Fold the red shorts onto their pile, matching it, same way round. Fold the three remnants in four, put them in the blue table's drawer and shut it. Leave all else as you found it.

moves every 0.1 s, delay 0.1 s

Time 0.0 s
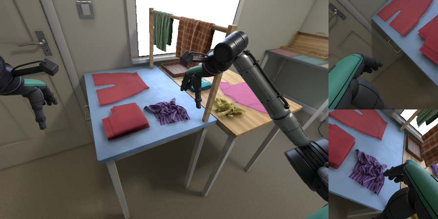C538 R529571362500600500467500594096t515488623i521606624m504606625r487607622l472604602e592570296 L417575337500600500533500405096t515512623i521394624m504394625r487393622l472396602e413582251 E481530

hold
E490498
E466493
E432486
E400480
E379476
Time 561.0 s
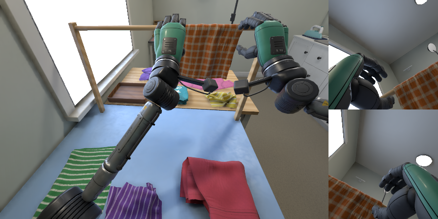C537 R557524364489517598499401517038t515520624i521573625m504573625r488573621l472575610e620547251 L513524368518517597496599483038t515479624i521426625m504427625r488426621l472424609e449593277 E506529

hold
hold
hold
hold
hold
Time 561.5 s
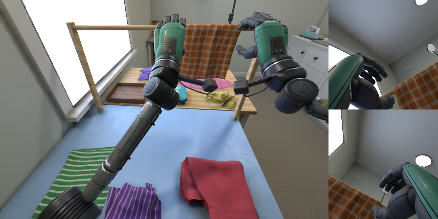C537 R557524364489517598498401517038t515520624i521573625m504573625r488573621l472575610e621548251 L513524368518517597497599483038t515479624i521426625m504427625r488426621l472424609e450593277 E506529

hold
hold
hold
R502499510505501500500 L502499510502502500500e494494507
R503499521510503501500 L503498521503504499500e489487514
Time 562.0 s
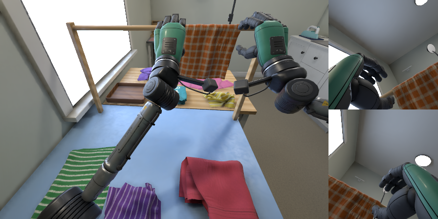C537 R557524364489517598498401517038t515520624i521573625m504573625r488573621l472575610e621547251 L513524368518517597497599483038t515479624i521426625m504427625r488426621l472424609e450593277 E506529

R502501527512503501500 L502499527503505499500e489485516
R502501527512503501500 L502498527504505499500e492485515
R503499526512503501500 L503497526504505499500e494485515
R503499524511503501500 L503496524504505499500e496484514
R502500525511504501500 L502497525504505499500e498484513
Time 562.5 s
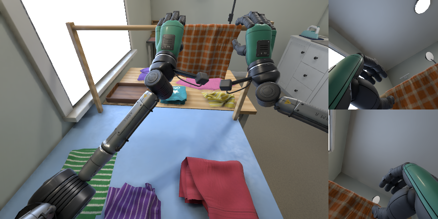C537 R559523377494496600500400496038t515520624i521573625m504573625r488573621l472575610e612554263 L515523381526510596497599490038t515479624i521426625m504427625r488426621l472424609e446585285 E506529

R502499524511504501500 L502498524504505499500e499484512
R500500514507502500500 L502500514e499489507
R500500504 L501499504
hold
L500499498
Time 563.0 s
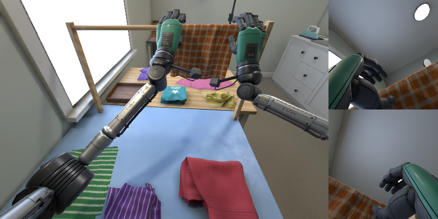C537 R560523387499482598500402482038t515520624i521573625m504573625r488573621l472575610e603556271 L517522391532505594498600495038t515479624i521426625m504427625r488426621l472424609e445579289 E506529

hold
hold
hold
hold
hold
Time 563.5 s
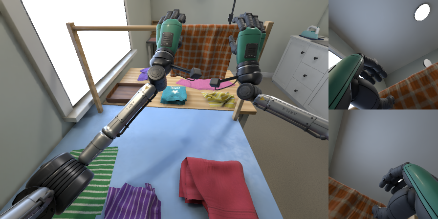C537 R560523387499482598500402482038t515520624i521573625m504573625r488573621l472575610e603556271 L517522391532505594498600495038t515479624i521426625m504427625r488426621l472424609e445579290 E506529

R501500505 L500499505
R501500511 L501499510e500491506
R501500514 L501499513500501500500e498488508
R501500513 L500499513e499488508
R501500512 L500499512e502489506
